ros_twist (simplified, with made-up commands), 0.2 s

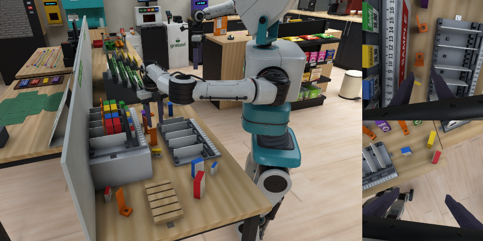R 400 -334 291, 0 0 -100, 0 -100 0, 128. L 525 116 139, -1 0 -100, -71 -71 1, 48. Base. Camera 176 1070 706, 20 -85 -49, -98 -22 -3

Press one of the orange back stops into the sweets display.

right_twist: {linear: {x: 0.000, y: 0.000, z: 0.000}, angular: {x: 0.00, y: 0.00, z: 0.00}}
right_gripper: {position: 0.128}
left_twist: {linear: {x: 0.083, y: -0.029, z: -0.056}, angular: {x: 0.01, y: -0.01, z: -0.35}}
left_gripper: {position: 0.048}
cmd_vel: {linear: {x: 0.000, y: 0.000}, angular: {z: 0.00}}
